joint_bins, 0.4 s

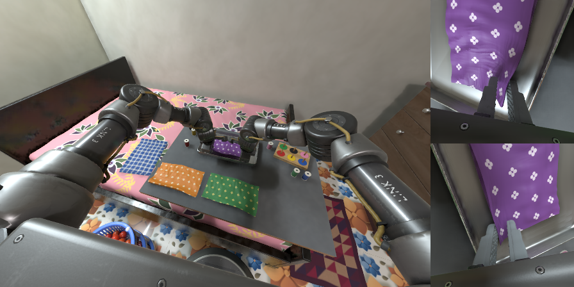R joints 86 -4 -120 63 -56 -9 75, 643 -39 765, 34 -3 -94, 94 -7 34, 16. L joints 88 13 -123 74 -47 -10 59, 660 156 766, 34 -2 -94, -94 7 -34, 16. Torso joints 700. Base. Head 12 47. Camera 128 17 1396, 67 15 -73, 21 -98 0

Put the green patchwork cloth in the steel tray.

139 134 136 148 116 126 138 37 139 134 134 144 116 129 135 37 128 128 128 128 128 128
